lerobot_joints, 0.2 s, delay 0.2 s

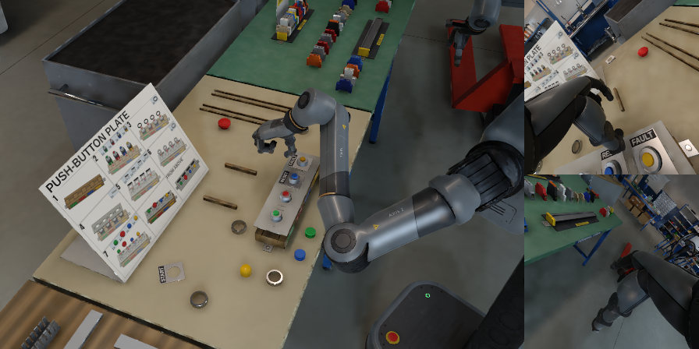R joints 75 120 -72 123 -106 77 -100, 441 -429 153, 0 0 -100, 58 -82 0, 96, tips 17 -13 122, 29 106 123, 6 107 125, -18 107 121. L joints 28 58 -24 121 33 -97 69, 576 293 99, 1 0 -100, -89 -46 -1, 39, tips 17 -9 115, 27 -84 117, 6 -44 74, -13 -40 67. Torso joints 619. Base. Camera -90 1016 991, 50 -51 -71, -72 -70 0
{"right_j1.pos": 75.1, "right_j2.pos": 120.2, "right_j3.pos": -71.7, "right_j4.pos": 122.6, "right_j5.pos": -105.7, "right_j6.pos": 76.9, "right_j7.pos": -99.7, "right_grip.pos": 100, "right_thumb_x.pos": 16.8, "right_thumb_y.pos": -12.7, "right_thumb_z.pos": 121.9, "right_index_x.pos": 29.1, "right_index_y.pos": 106.0, "right_index_z.pos": 123.5, "right_middle_x.pos": 5.6, "right_middle_y.pos": 107.0, "right_middle_z.pos": 124.6, "right_ring_x.pos": -18.0, "right_ring_y.pos": 106.8, "right_ring_z.pos": 121.1, "left_j1.pos": 28.5, "left_j2.pos": 57.9, "left_j3.pos": -23.7, "left_j4.pos": 120.8, "left_j5.pos": 33.3, "left_j6.pos": -97.0, "left_j7.pos": 69.0, "left_grip.pos": 40, "left_thumb_x.pos": 17.2, "left_thumb_y.pos": -8.6, "left_thumb_z.pos": 115.4, "left_index_x.pos": 27.2, "left_index_y.pos": -83.8, "left_index_z.pos": 116.6, "left_middle_x.pos": 5.6, "left_middle_y.pos": -44.0, "left_middle_z.pos": 74.4, "left_ring_x.pos": -13.1, "left_ring_y.pos": -40.3, "left_ring_z.pos": 66.6, "t1.pos": 618.7, "forward.pos": 0.0, "left.pos": 0.0, "turn_left.pos": 0.0}

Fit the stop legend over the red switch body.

{"right_j1.pos": 75.1, "right_j2.pos": 120.6, "right_j3.pos": -71.7, "right_j4.pos": 122.8, "right_j5.pos": -105.6, "right_j6.pos": 76.8, "right_j7.pos": -99.8, "right_grip.pos": 100, "right_thumb_x.pos": 16.8, "right_thumb_y.pos": -12.7, "right_thumb_z.pos": 121.9, "right_index_x.pos": 29.1, "right_index_y.pos": 105.9, "right_index_z.pos": 123.5, "right_middle_x.pos": 5.6, "right_middle_y.pos": 107.0, "right_middle_z.pos": 124.6, "right_ring_x.pos": -18.0, "right_ring_y.pos": 106.8, "right_ring_z.pos": 121.1, "left_j1.pos": 28.4, "left_j2.pos": 58.0, "left_j3.pos": -23.6, "left_j4.pos": 121.1, "left_j5.pos": 33.4, "left_j6.pos": -97.3, "left_j7.pos": 69.0, "left_grip.pos": 41, "left_thumb_x.pos": 17.3, "left_thumb_y.pos": -8.8, "left_thumb_z.pos": 115.3, "left_index_x.pos": 26.9, "left_index_y.pos": -83.1, "left_index_z.pos": 116.0, "left_middle_x.pos": 5.6, "left_middle_y.pos": -44.0, "left_middle_z.pos": 73.6, "left_ring_x.pos": -13.2, "left_ring_y.pos": -40.4, "left_ring_z.pos": 66.4, "t1.pos": 618.7, "forward.pos": 102.6, "left.pos": -2.1, "turn_left.pos": -2.6}
